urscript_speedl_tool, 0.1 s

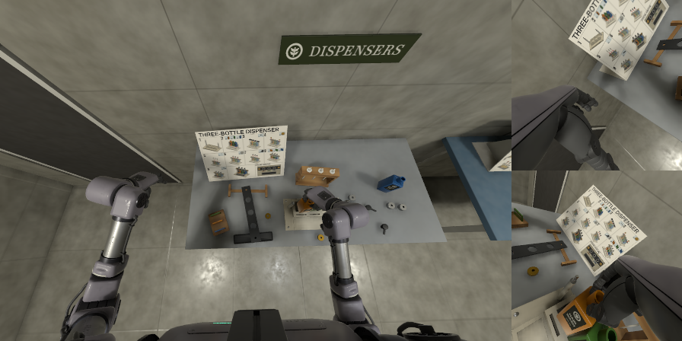R 232 741 141, 0 100 -1, -53 0 85, 15, tips 15 30 124, 22 60 126, 5 61 125, -12 43 56, -28 40 50. L -411 677 166, -22 95 -23, -24 -28 -93, 96, tips 15 12 123, 26 -105 124, 5 -106 125, -16 -106 122, -40 -102 103. Base. Camera 917, 0 93 36, 100 0 0

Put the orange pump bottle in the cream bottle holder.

speedl(in_tool([-0.001, 0.011, 0.001, 0.00, 0.00, 0.00]), a=5) # right
rq_move(253) # right
set_thumb([-0.001, -0.067, 0.059]) # right
set_index([0.000, 0.036, 0.027]) # right
set_middle([0.000, 0.030, 0.020]) # right
set_ring([-0.001, -0.001, -0.010]) # right
set_little([0.000, 0.000, 0.000]) # right
speedl(in_tool([0.000, 0.000, 0.000, 0.00, 0.00, 0.00]), a=5) # left
rq_move(0) # left
set_thumb([0.000, 0.000, 0.000]) # left
set_index([0.000, 0.000, 0.000]) # left
set_middle([0.000, 0.000, 0.000]) # left
set_ring([0.000, 0.000, 0.000]) # left
set_little([0.000, 0.000, 0.000]) # left
set_base([0.000, 0.000, 0.00])
